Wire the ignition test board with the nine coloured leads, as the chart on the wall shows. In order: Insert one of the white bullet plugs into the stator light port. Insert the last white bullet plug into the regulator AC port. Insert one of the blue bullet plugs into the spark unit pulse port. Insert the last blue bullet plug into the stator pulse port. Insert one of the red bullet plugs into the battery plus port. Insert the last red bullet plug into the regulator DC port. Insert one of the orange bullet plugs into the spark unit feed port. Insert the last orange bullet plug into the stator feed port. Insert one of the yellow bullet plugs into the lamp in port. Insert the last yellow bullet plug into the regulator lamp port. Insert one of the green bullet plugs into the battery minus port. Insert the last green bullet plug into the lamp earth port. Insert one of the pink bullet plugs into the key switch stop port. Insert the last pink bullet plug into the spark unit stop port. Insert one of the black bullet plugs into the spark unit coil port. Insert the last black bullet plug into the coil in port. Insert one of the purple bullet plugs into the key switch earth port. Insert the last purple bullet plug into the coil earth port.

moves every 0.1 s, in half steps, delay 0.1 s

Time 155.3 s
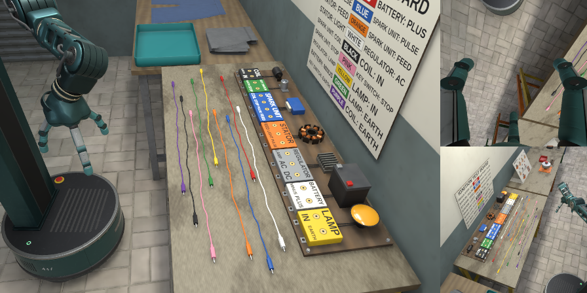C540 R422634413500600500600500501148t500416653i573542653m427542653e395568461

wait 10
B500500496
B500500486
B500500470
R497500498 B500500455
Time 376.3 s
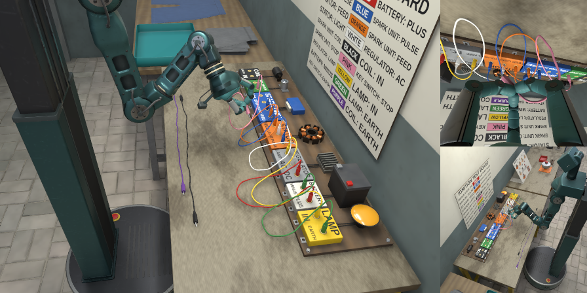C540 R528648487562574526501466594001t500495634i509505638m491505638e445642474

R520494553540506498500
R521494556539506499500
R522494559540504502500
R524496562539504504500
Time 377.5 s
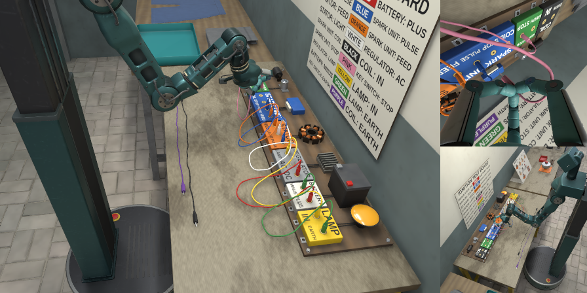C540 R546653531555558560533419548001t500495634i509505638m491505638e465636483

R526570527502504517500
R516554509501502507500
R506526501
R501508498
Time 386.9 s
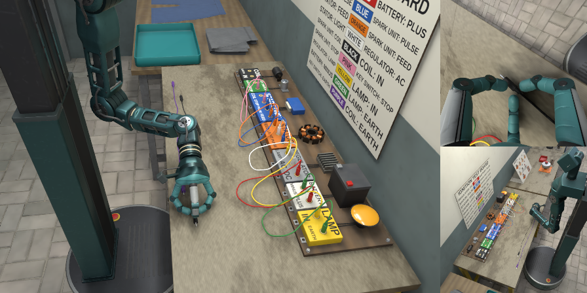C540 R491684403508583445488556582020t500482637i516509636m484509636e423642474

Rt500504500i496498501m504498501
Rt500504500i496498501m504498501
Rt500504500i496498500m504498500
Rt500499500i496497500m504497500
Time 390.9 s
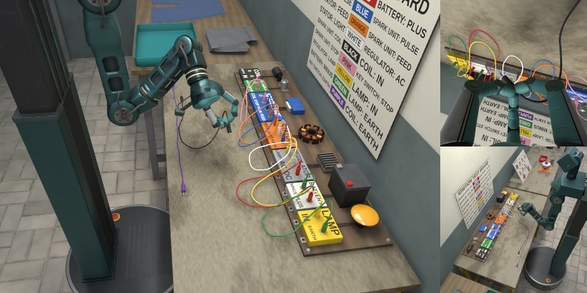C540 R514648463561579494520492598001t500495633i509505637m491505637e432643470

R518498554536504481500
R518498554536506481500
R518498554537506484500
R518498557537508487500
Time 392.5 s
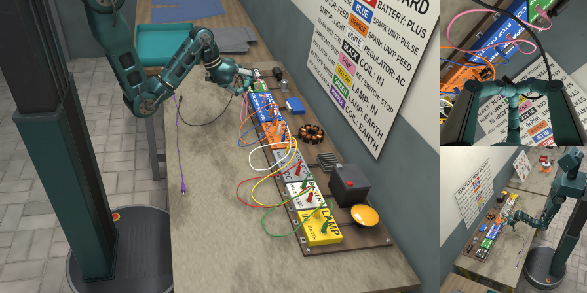C540 R536645522585546525538413532001t500495633i509505637m491505637e450640483

R539522601519522523500
R537540588512522528500
R534556570506520529500
R530566545501516526500
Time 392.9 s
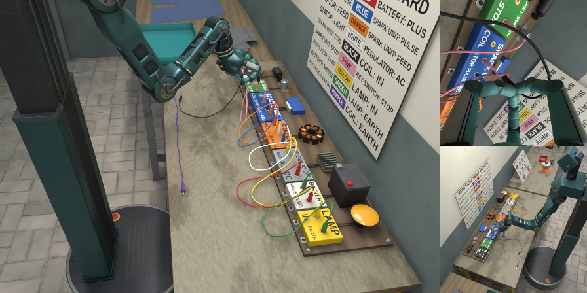C540 R543652541580557517555418514001t500495633i509505637m491505637e463633497

R526568524499510518500
R518552508499504511500
R508526502
hold
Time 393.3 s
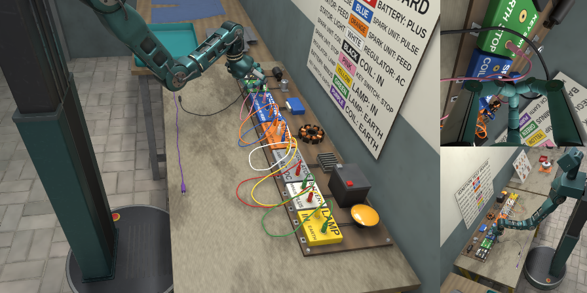C540 R548664546574566511565425510001t500495633i509505637m491505637e468630500

hold
R499500497500490500500
R501498498500482500500
R502498497499474502500
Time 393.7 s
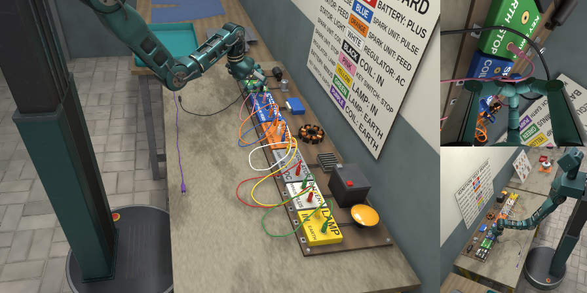C540 R548664546574566515565425513001t500495633i509505637m491505637e468630499

R501496498497470501500
R499498497497466501500
R501500498498466499500
R501504498499466502500
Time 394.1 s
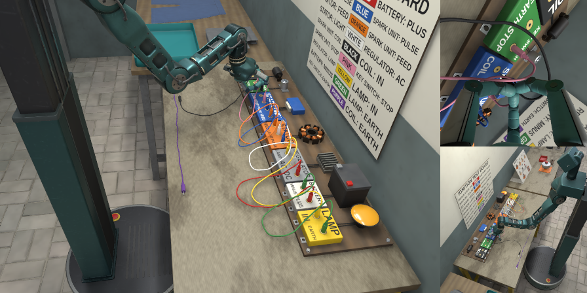C540 R548663546568567529561426528001t500495633i509505637m491505637e468631496

R501504498499470502500
R501502498499474502500
R501502498498480499500
R500502500498488499500
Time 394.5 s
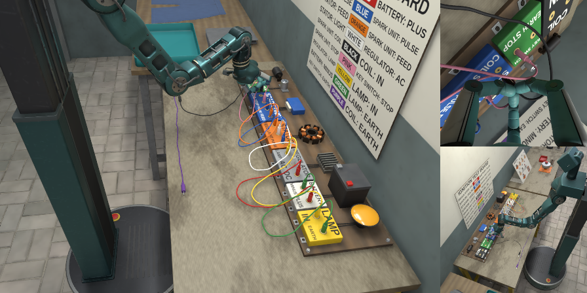C540 R548664546560568542554426540001t500495633i509505637m491505637e469631494

hold
R500500500
hold
hold
R500498500500510500500
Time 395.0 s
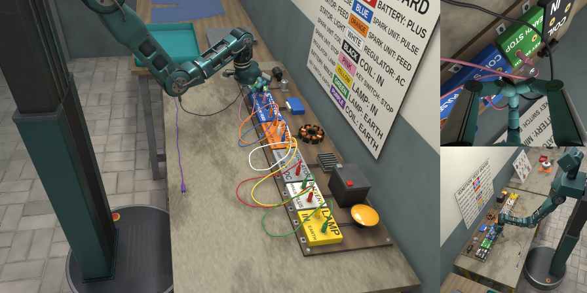C540 R548664546559568544552426543001t500495633i509505637m491505637e469631494

R499496502500518500500
R499496502500526500500
R501498503500530500500
R501498503500534500500
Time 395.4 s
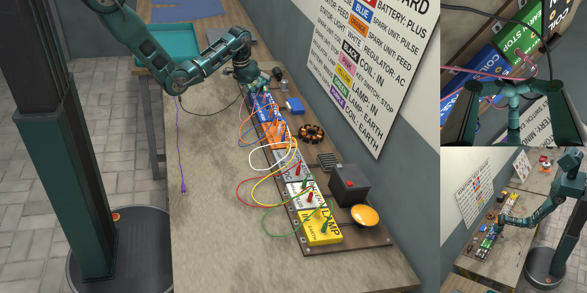C540 R548664546565567535558426535001t500495633i509505637m491505637e469631496

R498500503500534500500
R499500502502534501500
R499502502502530501500
R501502503500526500500
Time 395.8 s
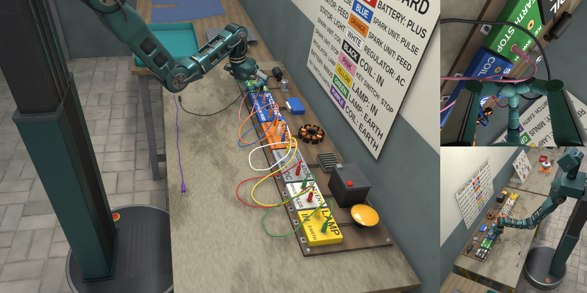C540 R548664546571568519565426520001t500495633i509505637m491505637e469630499

R499502502500520500500
R500500500500512500500
R500500500
hold
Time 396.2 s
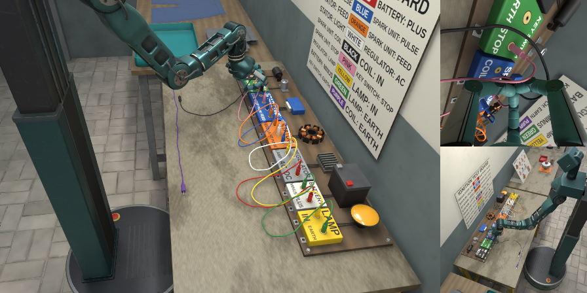C540 R548664546573568510567426512001t500495633i509505637m491505637e469629501

hold
R506500497502500492500
R513502494505500487500
R510508494504500489500
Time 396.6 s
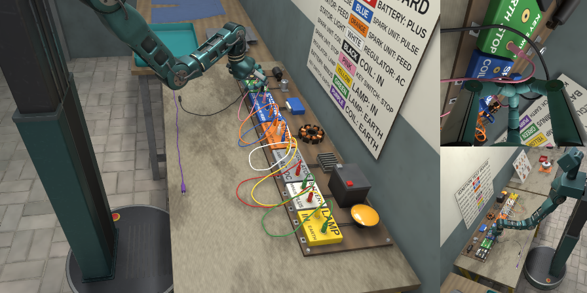C540 R549664546576564511563423511001t500495633i509505637m491505637e468630500

R502510497
R492506502
R485500505
R488498505
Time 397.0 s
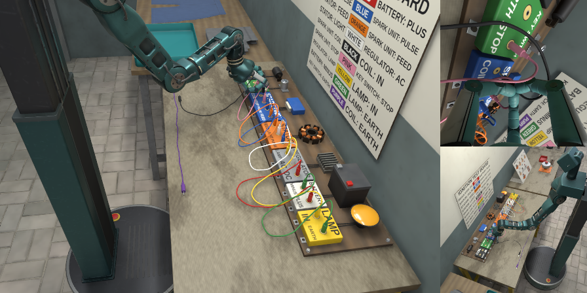C540 R548665546577562512561422510001t500495633i509505637m491505637e466631499

hold
hold
R500500500
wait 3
R498500499
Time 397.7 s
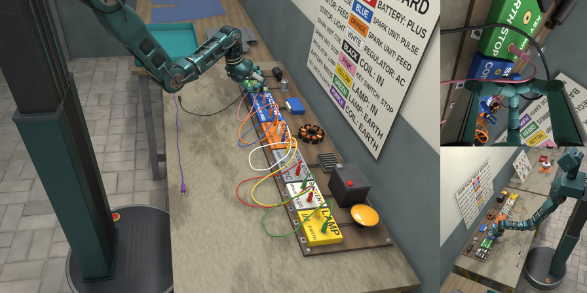C540 R548665546577562512561422510001t500495633i509505637m491505637e466631499

R498502499
R500506500
R500510500
R500512500
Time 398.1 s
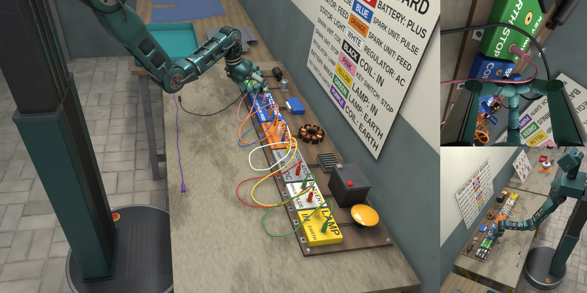C540 R547666546577562512561422510001t500495633i509505637m491505637e465631499

R498512499499500502500
R498514499
R498516499
hold
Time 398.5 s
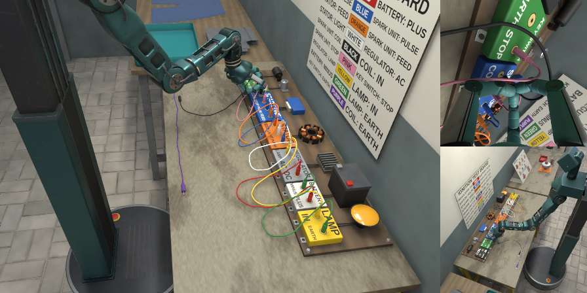C540 R547668546577562512562422510001t500495633i509505637m491505637e465632499

hold
hold
R498512499
R498516499498500503500
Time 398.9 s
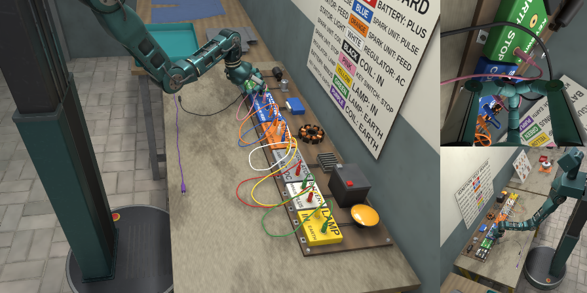C540 R547668546577562512561422510001t500495633i509505637m491505637e465632499

R497522498497500505500
R498526496
R498526496
R498522496
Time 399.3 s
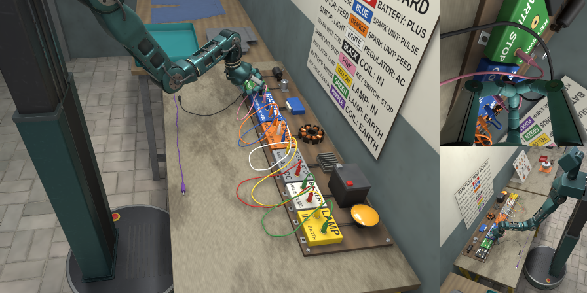C540 R547670546577563512562422510001t500495633i509505637m491505637e465632499

R500508500499500502500
R503502499499500497500
R503500499
hold
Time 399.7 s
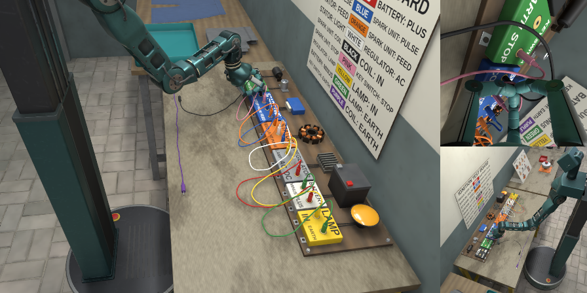C540 R547669546577562512561422510001t500495633i509505637m491505637e465632498

hold
Rt500506496i484491486m516491486
Rt500498499i493496492m507496492
Rt500489503i504502497m496502497
Rt500486503i508505499m492505499
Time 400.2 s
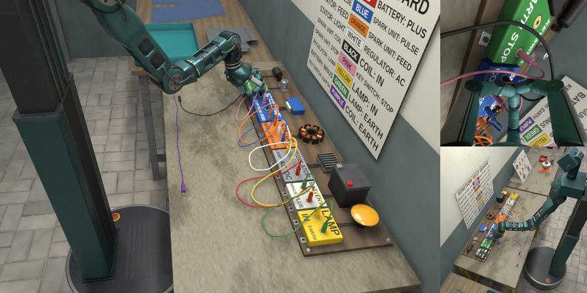C540 R547669546577562511561422510002t500493633i509505637m491505637e465632498

Rt500487504i509505500m490505500
R499500502i508505502
Rt500495502i506503501m495503501
Rt500495502i504502501
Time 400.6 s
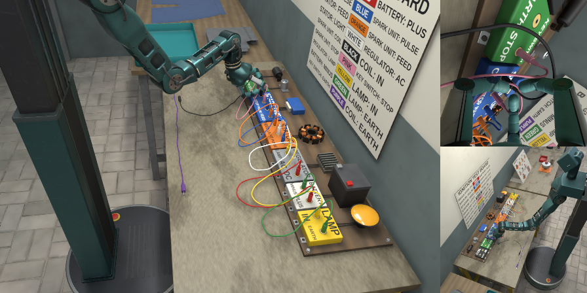C540 R547669546578562511561422510022t500482635i518510636m483510635e465632499

R487494499502500501500m497502502
R465476496502502504500t500495503
R448460494508508507500t500496502i500500501m499500501
R444452493515516511500t500503499i498499499m502499498
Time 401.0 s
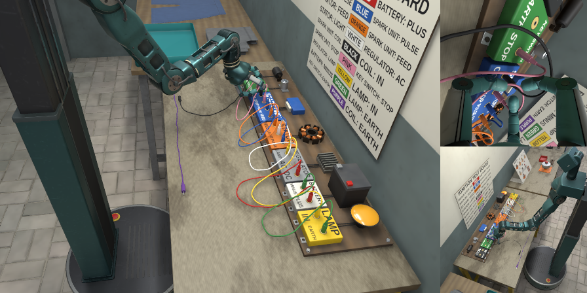C540 R543666546576563512563423509029t500478637i520512636m480511637e462633497

R447454493524522511500t500507497i494497497m507496496
R453460494529524510500t500502499i499499499m501499499
R459464495530524508500t500502498i496498498m504498498
R462468494530522508500t500498501i500500502m498501502
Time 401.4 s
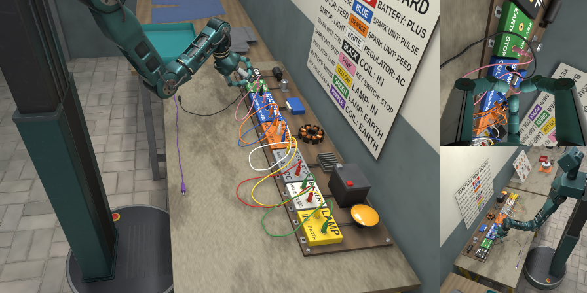C540 R532657544573567512568428486021t500482636i517510635m484509635e458636494

R464470495531522511500
R462474494532520513500
R462478494531520515500
R462482494529520519500
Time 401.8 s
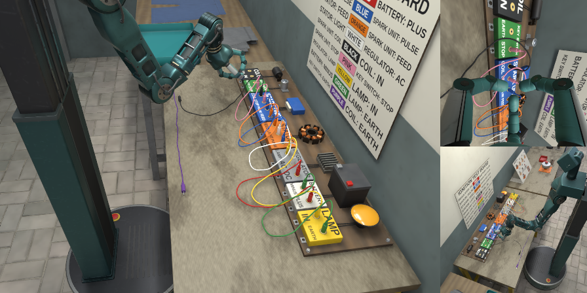C540 R524651543570570516569439461023t500481636i517510637m483510636e455638490

R461486496527518522500
R459490495525516526500
R457496494522516526500
R458500492520516530500
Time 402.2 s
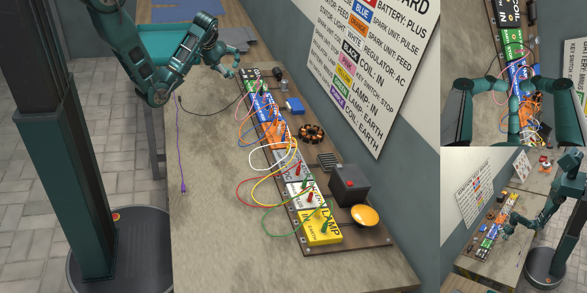C540 R516649543561577521571460442023t500481636i517510637m483510636e453639487

R458504492516516532500
R460504493515514534500
R457506494512514535500
R456508493511512536500
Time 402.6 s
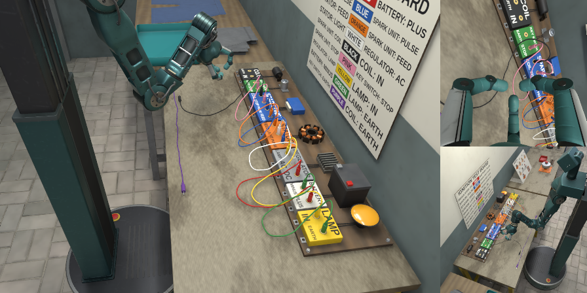C540 R507650541544586525570483431023t500481636i517510637m483510636e453640485

R454508492510512535500
R451506493507512536500
R448508494507512536500
R447512493510514535500
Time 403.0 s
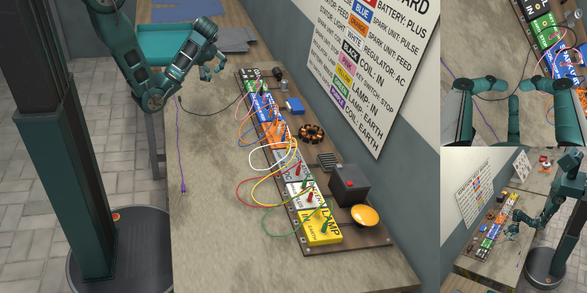C540 R496651540524593527565505425023t500480636i517510637m483510636e451640482

R446516490511518534500
R448518491513520530500
R448520491516522528500
R449524492519522527500
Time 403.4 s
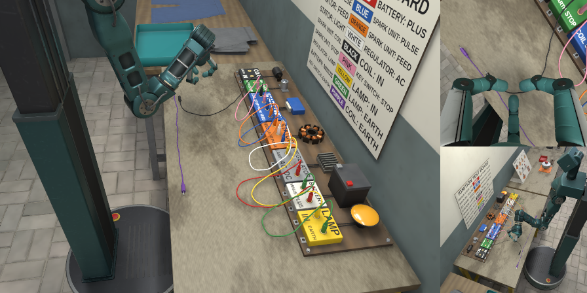C540 R485655538506594533552526418023t500480636i517510637m483510636e442642476

R449530492520524525500
R453536494518524524500
R456540496518524524500
R463546500517522523500
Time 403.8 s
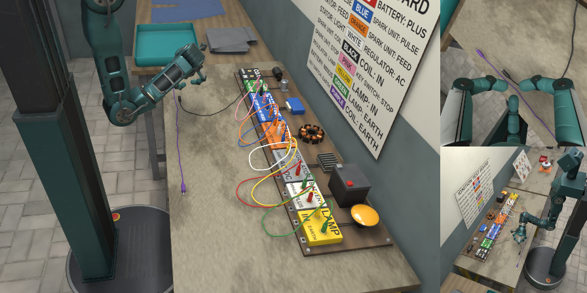C540 R474661537496589545531544416023t500480636i517510637m483510636e427643467

R472554505514520520500
R481560510511514513500
R488550509507508508500
R495528504
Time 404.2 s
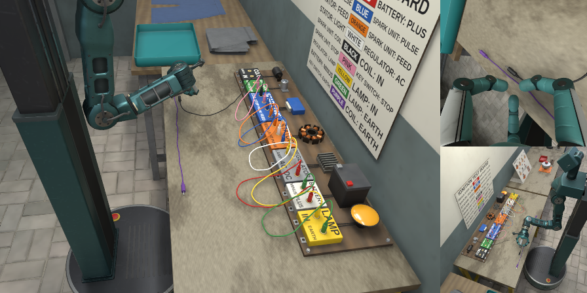C540 R469672539491583554515555418023t500480636i517510637m483510636e418641463

hold
hold
hold
R498512512
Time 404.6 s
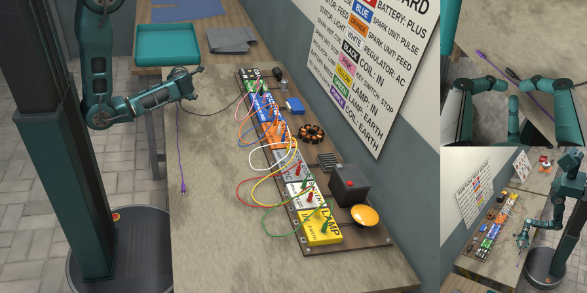C540 R468674539490583555513556418023t500480636i517510637m483510636e418641463

R496526528
R496538532501500498500
R496542528
R496538519
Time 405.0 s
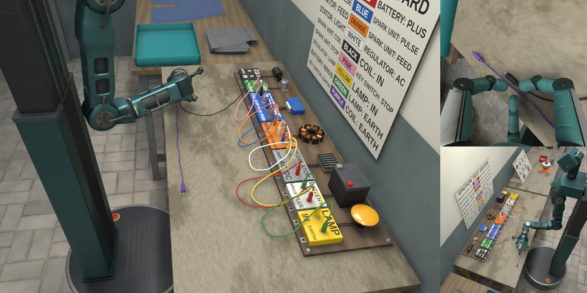C540 R468681545491583555514556418023t500480636i517510637m483510636e420642462

R499528511
R500514504
R500508500
Rt500505500i495497500m503498501
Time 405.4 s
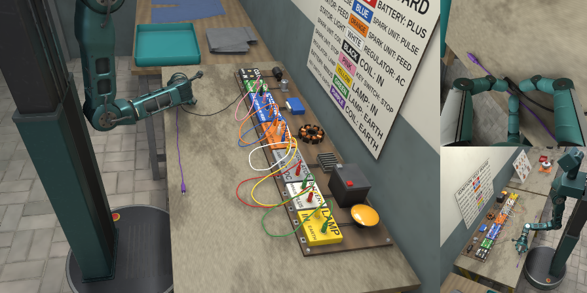C540 R467683546491583555514556418022t500480636i517510637m484509635e421642462

hold
Rt500505500
Rt500504500i495497500m503498502
Rt500504500i496497500
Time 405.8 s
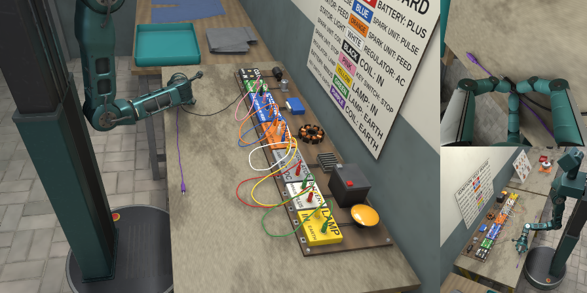C540 R467684546491583555514556418012t500486636i512507637m487507635e421642462

Rt500504500i495497500m503498502
Rt500499500i500500499m503498501
Rt500502499i496498497m502499499
Rt500503498i493496495m504497497
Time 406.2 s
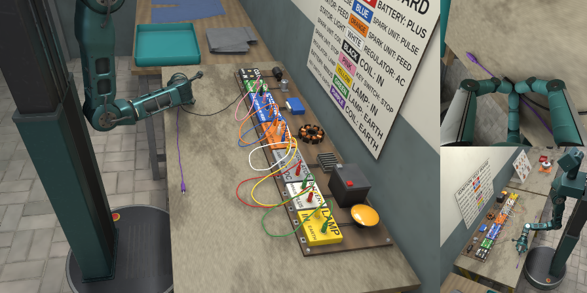C540 R467684546491583555514556418008t500488636i510506637m489506636e421642462

Rt500504498m505497497
R501500503t500504498i492495495m505497497
R501492503t500504498i491495494m506496496
R501482503i491495493m507496495
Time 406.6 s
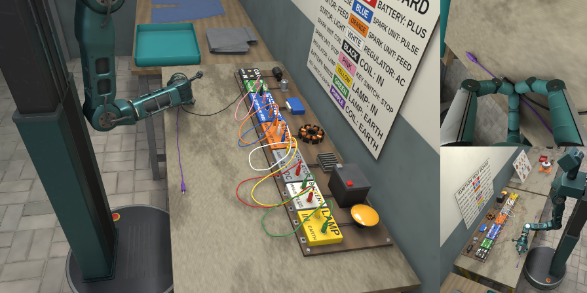C540 R467683546491583555514556418005t500491634i510505638m489506636e421642462

R500474500i490494492m508495494
R501470498t500503499m509495494
R501466498i490494492m509495493
R500472500t500504498i489494491m510494492
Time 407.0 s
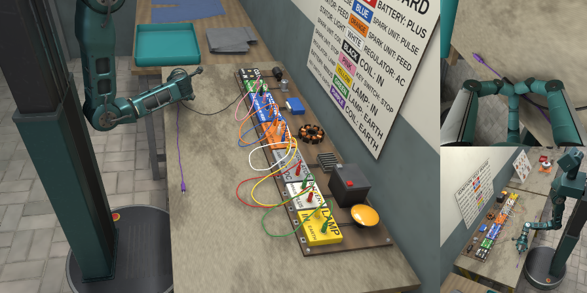C540 R467677546491583555514556418003t500493633i508505637m490506636e421642462

Ri488493491m511494492
Rt500504497i487493490m512493491
R500500500t500505497i487492489
hold
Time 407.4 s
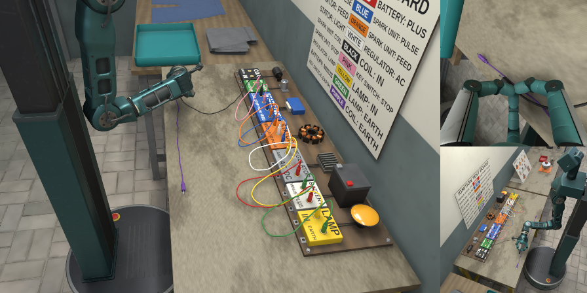C540 R467676546491583555514556418002t500494633i508505637m490506636e421642462

hold
R505474503494496494500m512493490
R509450508490490490500
R518436513485484482500t500505497i486492488m513492490
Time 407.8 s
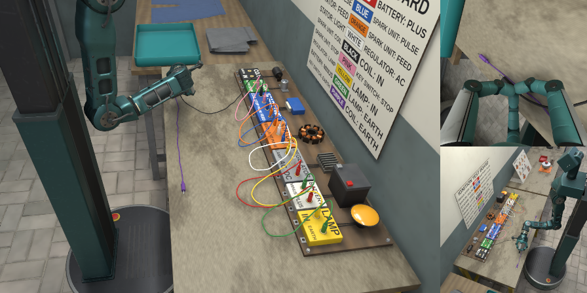C540 R468671547493585552519553417002t500494633i508505637m490506636e423642463

R528438516480480479500i486492489m512493490
R536440521479478476500
R542446524476480477500t500506497i485492488m513492489
R542454527476480477500t500505497i486492489m513493490
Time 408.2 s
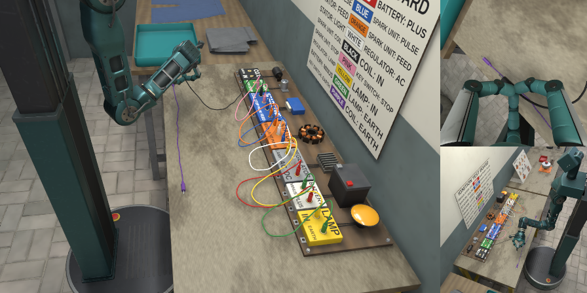C540 R475659550500592539538536414002t500494633i508505637m490506637e438643474

R542460527476478477500
R544466528477478475500
R547470527479478476500i486492488
R549474528479478476500
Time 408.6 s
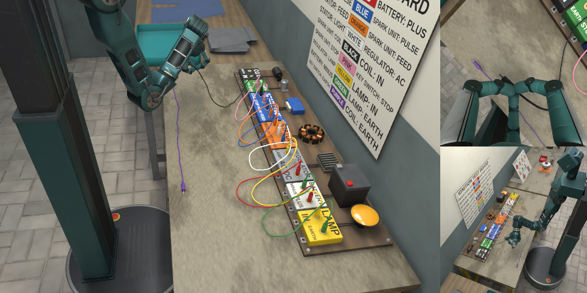C540 R485652555512596524555514417002t500494634i508505638m490506637e451639489

R552480530480478475500
R553484532479480472500
R553488532482482471500t500506496i485491487m514492488
R554490531484484468500t500507495i483490485m515491487
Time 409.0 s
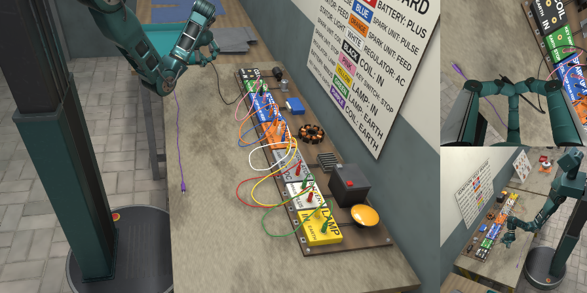C540 R496648561527595513567491426002t500494634i508505638m490506637e459633501

R554492531485484466500t500506496i485491487m514492488
R552492530484484468500
R550492529483484469500t500507495i483490485m515491487
R549492528480484470500t500508494i482490484m517490485
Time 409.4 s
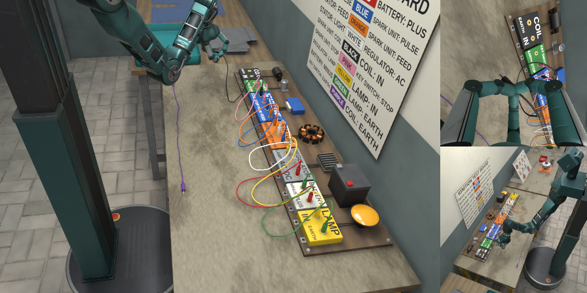C540 R508647567547588506570467436002t500494634i508505638m490506637e461628509

R546492529476484473500t500509494i481489483
R547494527474484476500
R547494527473482478500m518490484
R548494525473480482500
